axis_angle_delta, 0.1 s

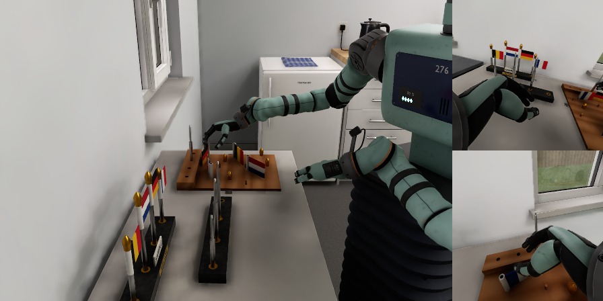R 397 -542 103, 66 40 -64, 51 -86 0, 32, tips 12 17 105, 20 61 105, 5 62 106. L 306 -140 145, 6 -82 -57, -100 -8 0, 13, tips 13 -26 105, 18 -52 105, 4 -52 105. Base. Camera 841 601 589, -37 -85 -38, -92 40 -1

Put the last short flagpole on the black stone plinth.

right position: -0.1 -5.4 -0.8; rotation: 0.03 -0.04 -1.00 9.5; gripper: 3.3; thumb: 0.0 0.0 0.0; index: 0.0 0.0 0.0; middle: 0.0 0.0 0.0
left position: 0.0 0.0 0.0; gripper: 1.3; thumb: 0.0 -0.1 0.0; index: 0.0 0.0 0.0; middle: 0.0 0.0 0.0
base: 0.0 0.0 0.0
